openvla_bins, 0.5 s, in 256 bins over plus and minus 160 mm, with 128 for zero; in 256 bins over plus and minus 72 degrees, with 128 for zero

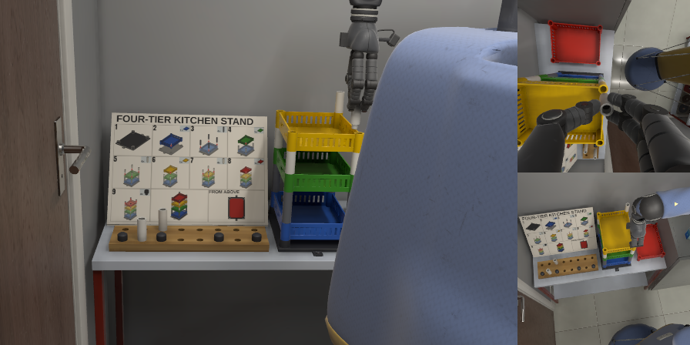R 224 -162 1376, -5 96 26, 10 26 -96, 8, tips 0 -15 176, 15 15 178, -15 14 177. Camera 641, 5 -95 -31

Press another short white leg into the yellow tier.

136 130 131 128 128 128 0 128 128 128 128 128 128 128 128 128
